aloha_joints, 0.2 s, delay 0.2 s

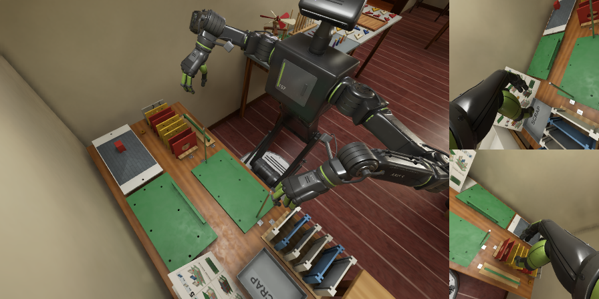R joints 105 59 -72 122 82 -96 59, 426 -224 428, -4 -1 -100, 100 1 -4, 42, tips 15 18 124, 24 73 125, 7 77 125, -10 40 66, -22 39 60. L joints 91 73 -73 112 87 -70 2, 474 303 365, 10 11 -99, -81 58 -1, 42, tips 15 -18 124, 24 -73 125, 6 -77 125, -10 -40 66, -21 -39 60. Torso joints 457. Base. Camera 779 336 939, -39 -42 -82, -76 64 4
[1.595, 1.275, -1.271, 1.954, 1.521, -1.217, 0.037, 0.44, 0.015, -0.018, 0.124, 0.024, -0.073, 0.125, 0.006, -0.077, 0.125, -0.010, -0.040, 0.066, -0.021, -0.039, 0.060, 1.825, 1.036, -1.253, 2.126, 1.425, -1.673, 1.036, 0.44, 0.015, 0.018, 0.124, 0.024, 0.073, 0.125, 0.007, 0.077, 0.125, -0.010, 0.040, 0.066, -0.022, 0.039, 0.060, 0.457, 0.000, 0.000, 0.000]

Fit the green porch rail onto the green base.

[1.381, 1.333, -1.382, 1.817, 1.740, -0.899, -0.730, 0.24, 0.015, -0.026, 0.124, 0.024, -0.064, 0.125, 0.006, -0.064, 0.125, -0.009, -0.040, 0.066, -0.021, -0.039, 0.060, 1.627, 1.256, -1.379, 2.235, 1.257, -1.443, 0.971, 0.33, 0.015, 0.022, 0.124, 0.024, 0.069, 0.125, 0.006, 0.070, 0.125, -0.010, 0.040, 0.066, -0.022, 0.039, 0.060, 0.458, 0.000, 0.000, 0.000]
